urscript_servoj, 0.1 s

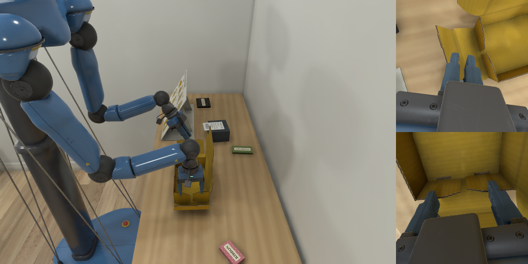R joints -11 13 89 0 -102 -83, 504 -130 79, 0 0 -100, 100 7 0, 78. L joints -1 -8 119 13 -78 -24, 490 163 147, 52 -22 -82, -43 -90 -3, 12. Torso joints 753. Base. Camera 503 -864 903, 3 81 -58, 100 -4 0
servoj([-0.1965, 0.2212, 1.5582, 0.0039, -1.7776, -1.4420]) # right
rq_move(44) # right
servoj([-0.0103, -0.1414, 2.0697, 0.2246, -1.3665, -0.4223]) # left
rq_move(223) # left
set_torso([0.753])
set_base([0.000, 0.000, 0.0000])

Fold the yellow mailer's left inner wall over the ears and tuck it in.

servoj([-0.1930, 0.2269, 1.5176, 0.0082, -1.7591, -1.4430]) # right
rq_move(42) # right
servoj([0.0774, -0.1529, 2.0400, 0.2058, -1.2640, -0.2724]) # left
set_base([0.000, 0.000, -0.0001])
